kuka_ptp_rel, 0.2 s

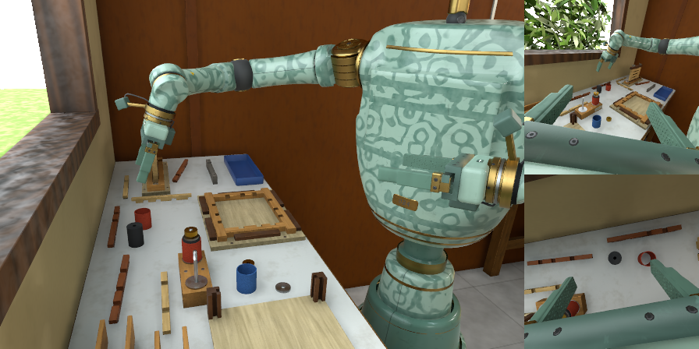R joints 72 67 -66 91 -143 93 21, 540 -469 202, 33 -16 -93, -43 -90 0, 110. L joints 15 25 -3 128 -106 81 -69, 388 92 326, 19 -98 -7, -98 -19 -9, 110. Torso joints 378. Base. Camera 937 360 527, -64 -68 -36, -73 68 2

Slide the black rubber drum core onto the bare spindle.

R: PTP_REL {A1 -2.55, A2 -1.06, A3 0.03, A4 -1.83, A5 0.06, A6 -3.38, A7 1.20}
R: GRIP(70.0)
